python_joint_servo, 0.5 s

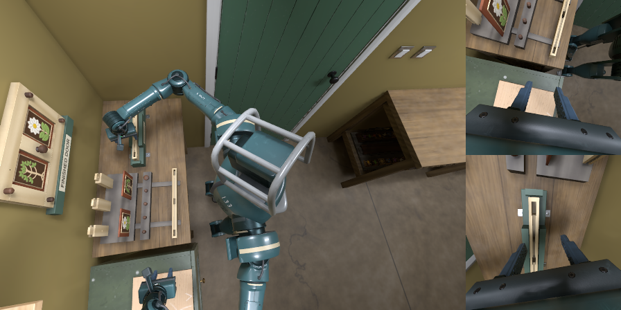R joints 89 53 -92 88 -97 84 -70, 528 -324 151, 9 -7 -99, 96 27 7, 68. L joints 105 77 -101 119 -70 78 -50, 370 269 214, -1 -35 -94, -100 1 1, 44. Torso joints 447. Base. Camera 208 142 1132, -17 -32 -93, -98 14 13
right.servo_j([1.548, 0.927, -1.614, 1.539, -1.694, 1.473, -1.224])
right.gripper.move(0.068)
left.servo_j([1.828, 1.347, -1.765, 2.083, -1.216, 1.366, -0.873])
left.gripper.move(0.044)
torso.move(0.447)
base.move(0.000, 0.000, 0.000)

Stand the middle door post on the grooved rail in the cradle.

right.servo_j([1.592, 0.679, -1.614, 1.579, -1.799, 1.496, -1.278])
